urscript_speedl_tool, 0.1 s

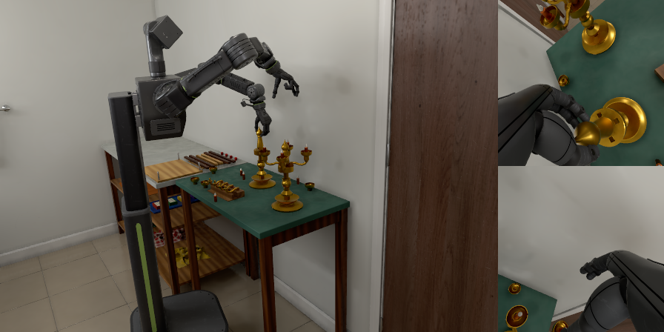R 139 212 1693, 0 100 0, 95 0 31, 81, tips 13 -11 103, 20 89 104, 5 90 105, -8 34 56, -18 33 50. L 27 416 1929, -26 89 36, -66 -44 61, 27, tips 13 -19 104, 20 -60 105, 4 -59 105, -9 -35 48, -18 -34 43. Base. Camera 695, -2 29 96, 100 6 0

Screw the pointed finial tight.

speedl(in_tool([-0.004, 0.001, 0.001, 0.00, 0.00, 0.00]), a=5) # right
rq_move(0) # right
set_thumb([0.000, 0.000, 0.000]) # right
set_index([0.000, 0.000, 0.000]) # right
set_middle([0.000, 0.000, 0.000]) # right
set_ring([0.000, 0.000, 0.000]) # right
set_little([0.000, 0.000, 0.000]) # right
speedl(in_tool([0.003, -0.002, 0.008, 0.15, -0.91, 1.89]), a=5) # left
rq_move(215) # left
set_thumb([0.000, 0.000, 0.000]) # left
set_index([0.000, 0.000, 0.000]) # left
set_middle([0.000, 0.000, 0.000]) # left
set_ring([0.000, 0.000, 0.000]) # left
set_little([0.000, 0.000, 0.000]) # left
set_base([0.000, 0.000, 0.00])
